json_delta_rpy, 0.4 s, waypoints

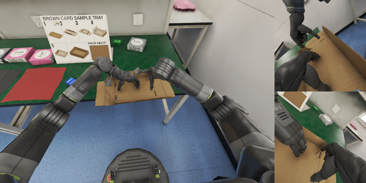R 545 -136 57, 0 0 -100, 100 -6 0, 62, tips 15 -6 124, 15 99 126, 6 44 74, -10 40 66, -22 39 60. L 540 -1 15, 0 -3 -100, -8 100 -3, 96, tips 15 12 122, 21 -105 124, 4 -107 125, -12 -106 122, -28 -104 103. Base. Head -6 46. Camera 147 -8 530, 57 -7 -82, -10 -99 2

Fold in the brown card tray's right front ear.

{"right": {"position": {"x": -0.3, "y": -47.4, "z": 1.6}, "rotation": {"roll": 0.0, "pitch": 0.0, "yaw": 0.4}, "grip": 0.64, "thumb": {"thumb_x": 0.1, "thumb_y": 0.1, "thumb_z": 0.0}, "index": {"index_x": 0.5, "index_y": 0.5, "index_z": -0.4}, "middle": {"middle_x": 0.0, "middle_y": 0.0, "middle_z": 0.1}, "ring": {"ring_x": 0.0, "ring_y": 0.0, "ring_z": -0.9}, "little": {"little_x": 0.3, "little_y": 0.0, "little_z": -0.8}}, "left": {"position": {"x": -0.8, "y": 0.4, "z": -10.6}, "rotation": {"roll": 0.3, "pitch": 0.5, "yaw": 0.2}, "grip": 0.93, "thumb": {"thumb_x": -1.2, "thumb_y": -5.2, "thumb_z": 1.0}, "index": {"index_x": 0.0, "index_y": -0.3, "index_z": -0.4}, "middle": {"middle_x": -1.9, "middle_y": 1.2, "middle_z": 0.8}, "ring": {"ring_x": 0.0, "ring_y": -0.2, "ring_z": -0.1}, "little": {"little_x": -0.3, "little_y": -1.6, "little_z": -0.4}}, "base": {"forward": -0.2, "left": 0.0, "turn_left": 0.0}, "head": {"pan": -0.1, "tilt": 0.0}}
